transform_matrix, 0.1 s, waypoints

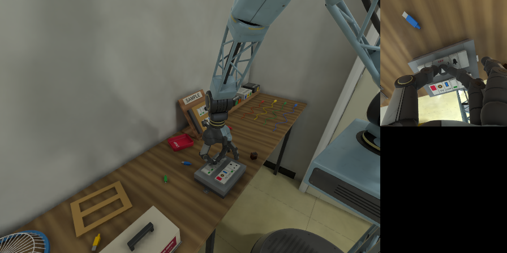R 504 235 883, -1 0 -100, -21 -98 0, 19, tips 0 -23 175, 30 95 176, 0 19 177, -30 95 176. Camera 87 687 1431, 67 -52 -53, -62 -79 -2
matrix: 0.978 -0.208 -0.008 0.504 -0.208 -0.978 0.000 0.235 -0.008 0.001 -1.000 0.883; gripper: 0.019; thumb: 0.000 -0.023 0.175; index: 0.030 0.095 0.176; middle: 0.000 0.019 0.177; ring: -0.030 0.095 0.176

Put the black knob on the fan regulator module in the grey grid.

matrix: 0.976 -0.217 -0.008 0.504 -0.217 -0.976 0.001 0.235 -0.008 0.001 -1.000 0.882; gripper: 0.004; thumb: 0.000 -0.017 0.173; index: 0.030 0.096 0.176; middle: 0.000 0.009 0.174; ring: -0.030 0.096 0.176
